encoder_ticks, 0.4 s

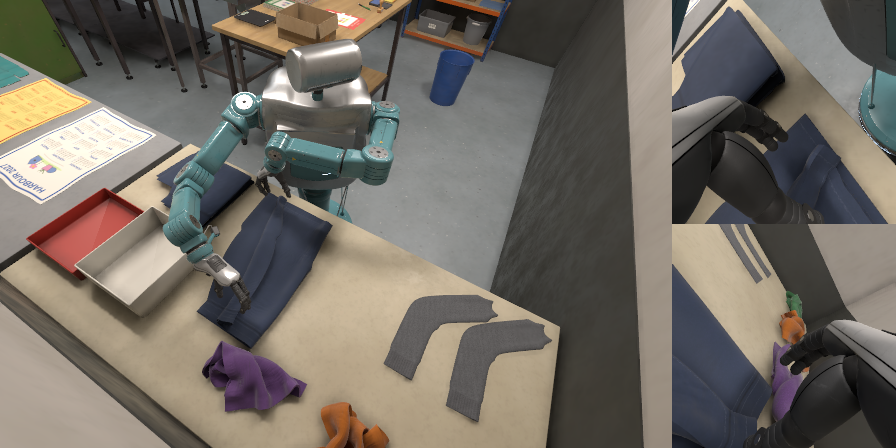R joints 81 31 -39 67 76 -61 -46, 746 -207 887, 39 9 -92, 49 82 28, 81, tips 15 -1 125, 22 95 126, 4 94 125. L joints 113 -8 -86 96 101 -75 -15, 344 -129 880, 15 29 -95, 45 83 33, 79, tips 15 1 124, 22 -94 125, 4 -94 125. Torso joints 151. Base. Camera 1101 3 1684, -61 7 -79, 2 100 7
2973,2401,1601,2807,2917,1357,1527,81,15,-1,125,22,95,126,4,94,125,3334,1961,1069,3139,3202,1195,1878,79,15,1,124,22,-94,125,4,-94,125,151,0,0,2048

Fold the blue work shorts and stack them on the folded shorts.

3012,2416,1536,2917,2857,1224,1690,91,15,-6,125,22,100,126,4,100,125,3279,2074,1090,3167,3245,1318,1786,90,15,6,124,22,-99,125,4,-100,125,151,0,0,2048
